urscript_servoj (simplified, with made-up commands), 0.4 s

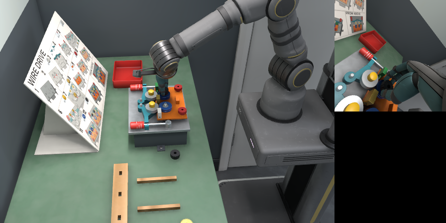R joints -20 18 -8 100 -33 78 121, 452 -15 938, 0 0 -100, -13 -99 0, 19, tips 12 24 104, 22 53 104, 4 57 105. Torso joints 483. Base. Camera 507 832 1583, -6 -75 -66, -100 8 0
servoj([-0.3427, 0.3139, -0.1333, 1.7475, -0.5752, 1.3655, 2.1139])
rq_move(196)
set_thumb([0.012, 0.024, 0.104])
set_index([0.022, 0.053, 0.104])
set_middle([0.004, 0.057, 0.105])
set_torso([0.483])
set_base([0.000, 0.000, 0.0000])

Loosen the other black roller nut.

servoj([-0.3086, 0.0373, -0.1155, 2.0966, -0.7845, 0.8867, 1.6297])
rq_move(243)
set_thumb([0.011, 0.047, 0.094])
set_index([0.019, 0.045, 0.101])
set_middle([0.005, 0.043, 0.099])
set_base([0.000, 0.000, 0.0002])
